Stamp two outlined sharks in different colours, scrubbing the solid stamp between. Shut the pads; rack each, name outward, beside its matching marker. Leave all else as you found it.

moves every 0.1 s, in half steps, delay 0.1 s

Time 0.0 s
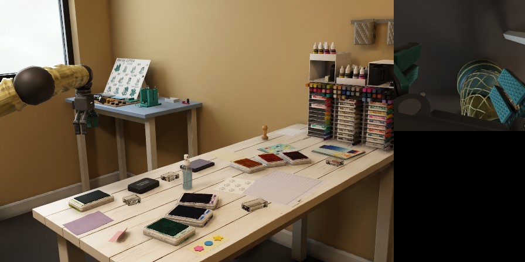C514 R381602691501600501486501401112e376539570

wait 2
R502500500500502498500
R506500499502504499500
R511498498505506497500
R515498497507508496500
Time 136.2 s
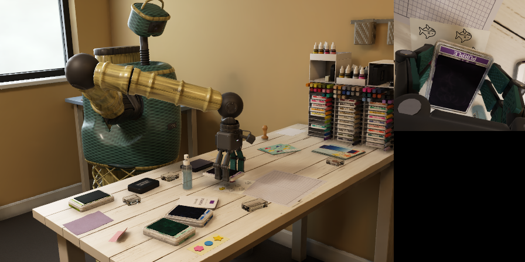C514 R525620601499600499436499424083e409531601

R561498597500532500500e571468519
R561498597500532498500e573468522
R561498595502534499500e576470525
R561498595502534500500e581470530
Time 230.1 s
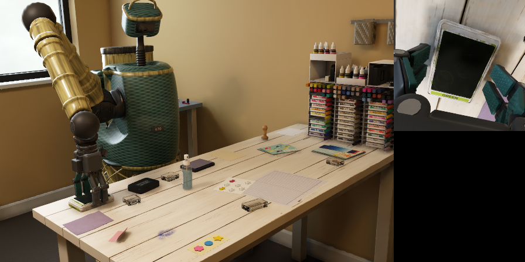C514 R410628572499600499570499429093e359490646

hold
R502500500500500500484
hold
hold
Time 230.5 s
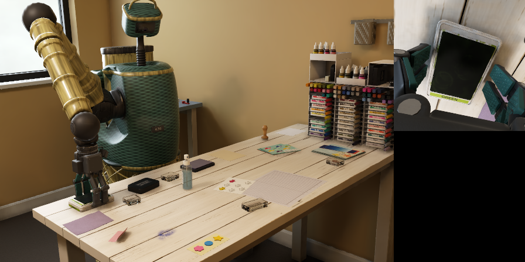C514 R410628572499600499570499429088e359490646

hold
R500494500
R505472497
R516450492500502500490
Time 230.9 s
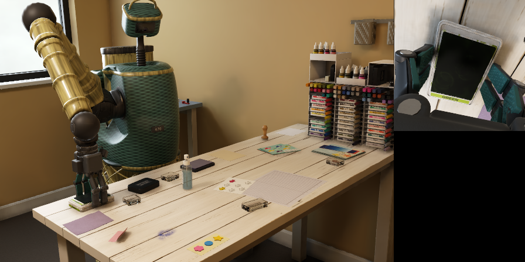C514 R410627572499600499570499429083e359490646

R547458475500504500500
R579482455500508502500
R593500447500510502500
R593500447500510500500
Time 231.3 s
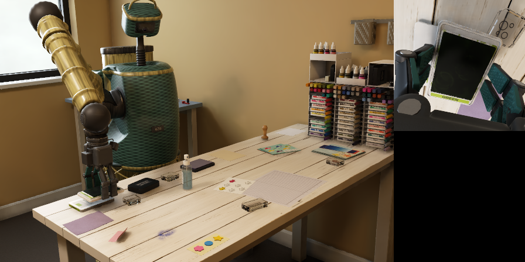C514 R425621563498600499566501425083e371491643

R593498449499508498500
R593500447499508498500
R596502445498508500500
R592502450498508500500
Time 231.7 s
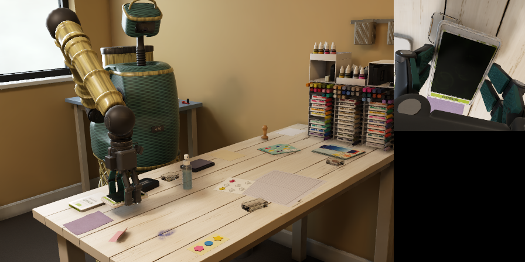C514 R442621554499600499562500422083e383496637

R574514460498506500500
R548530473498504500500
R524540485
R507540496
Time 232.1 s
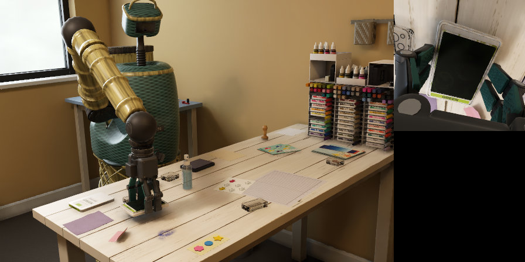C514 R456626546498600499559500419083e398505630

R500528500
R498516501
hold
R500502500500502500500
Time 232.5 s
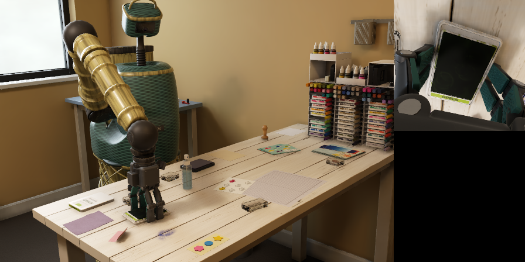C514 R456630546499600499559500419083e398507628

R498502500
hold
R498502500500500500510
hold
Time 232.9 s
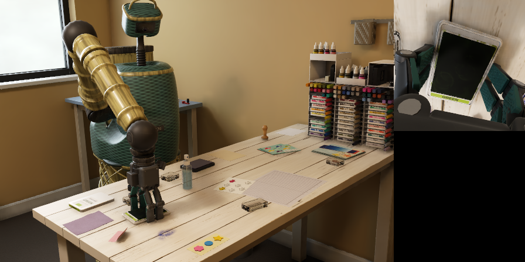C514 R456630546499600499558499419083e398507628

hold
hold
R500492502
R500466502
